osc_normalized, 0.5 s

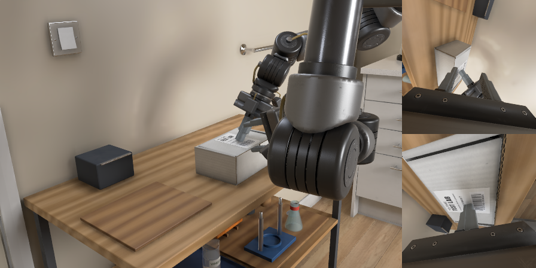R 520 45 897, 20 43 -88, -93 -20 -31, 0. L 381 134 954, 94 -6 -33, 33 8 94, 52. Base. Camera -248 773 1265, 75 -58 -32, -62 -79 -4

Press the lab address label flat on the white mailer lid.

[-0.115, -0.029, 0.068, 0.000, 0.000, 0.000, 1.00, 0.001, 0.001, 0.000, -0.001, -0.003, 0.005, -0.09, 0.000, 0.000, 0.000]
